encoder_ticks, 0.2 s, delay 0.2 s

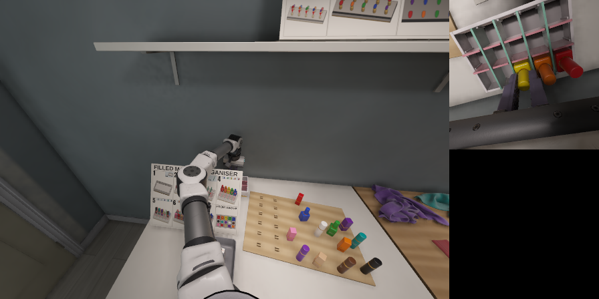R joints -29 87 98 54 88 82 160, 908 25 88, 0 0 -100, 10 100 0, 17. Torso joints 684. Base. Camera 257 9 713, 82 8 -57, 10 -99 0
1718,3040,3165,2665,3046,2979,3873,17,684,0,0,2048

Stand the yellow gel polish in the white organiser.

1717,3038,3166,2665,3047,2977,3872,30,683,0,0,2048
